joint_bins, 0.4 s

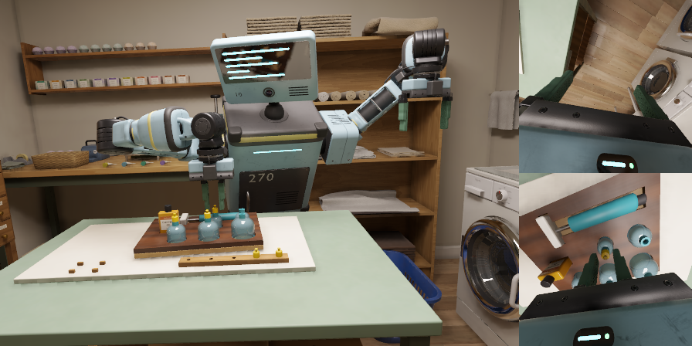R joints 141 54 -95 118 -76 93 -105, 447 -238 98, 0 1 -100, 18 98 1, 27. L joints 3 137 48 87 129 -98 30, 493 331 281, 0 0 -100, 0 100 0, 110. Torso joints 329. Base. Camera 1310 -259 344, -97 16 -19, 17 98 -4

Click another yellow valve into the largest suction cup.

128 99 135 83 132 138 114 63 128 128 128 128 128 128 128 255 128 128 128 128
